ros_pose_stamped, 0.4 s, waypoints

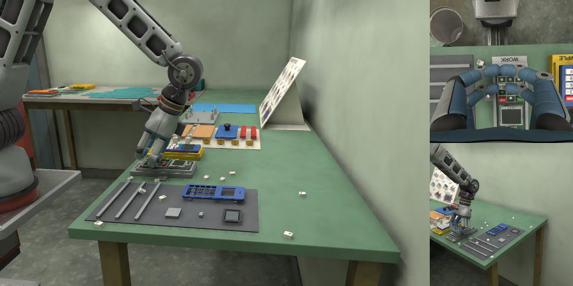R 706 47 856, -44 0 -90, 0 100 0, 0, tips 18 -8 130, 18 5 130, -18 13 131, -18 -12 131. Base. Camera 964 -663 1141, -11 95 -31, 99 12 0
pose: {position: {x: 0.7057, y: 0.0469, z: 0.8561}, orientation: {x: -0.001, y: -0.975, z: 0.000, w: 0.223}}
gripper: {position: 0.0000}
thumb: {thumb_x: 0.0184, thumb_y: -0.0081, thumb_z: 0.1301}
index: {index_x: 0.0184, index_y: 0.0050, index_z: 0.1301}
middle: {middle_x: -0.0184, middle_y: 0.0128, middle_z: 0.1309}
ring: {ring_x: -0.0184, ring_y: -0.0117, ring_z: 0.1311}
base: {forward: 0.0000, left: 0.0000, turn_left: 0.000}

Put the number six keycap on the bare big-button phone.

gripper: {position: 0.0152}
thumb: {thumb_x: 0.0184, thumb_y: -0.0155, thumb_z: 0.1311}
index: {index_x: 0.0184, index_y: 0.0158, index_z: 0.1311}
middle: {middle_x: -0.0184, middle_y: 0.0158, middle_z: 0.1309}
ring: {ring_x: -0.0184, ring_y: -0.0157, ring_z: 0.1311}
base: {forward: 0.0001, left: 0.0000, turn_left: 0.000}
